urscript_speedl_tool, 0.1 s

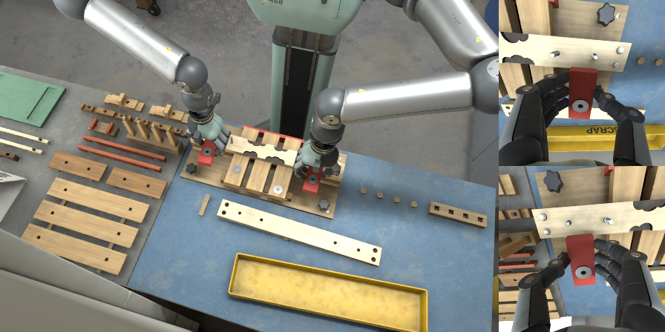R -142 950 543, 1 100 1, 96 0 -29, 35, tips 0 -27 144, 23 25 147, 0 26 146, -23 26 147. L 154 949 451, 0 100 0, 95 -1 -30, 35, tips 0 26 145, 23 -26 147, 0 -26 146, -23 -26 146. Base. Camera 1064, -3 90 44, 100 3 0

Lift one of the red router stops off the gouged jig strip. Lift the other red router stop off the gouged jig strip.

speedl(in_tool([-0.042, -0.016, 0.192, 0.00, 0.00, 0.00]), a=5) # right
rq_move(214) # right
set_thumb([0.000, 0.000, 0.000]) # right
set_index([0.000, 0.000, 0.000]) # right
set_middle([0.000, 0.000, 0.000]) # right
set_ring([0.000, 0.000, 0.000]) # right
speedl(in_tool([-0.042, 0.019, 0.197, 0.00, 0.00, 0.00]), a=5) # left
rq_move(214) # left
set_thumb([0.000, 0.000, 0.000]) # left
set_index([0.000, 0.000, 0.000]) # left
set_middle([0.000, 0.000, 0.000]) # left
set_ring([0.000, 0.000, 0.000]) # left
set_base([0.000, 0.000, 0.00])
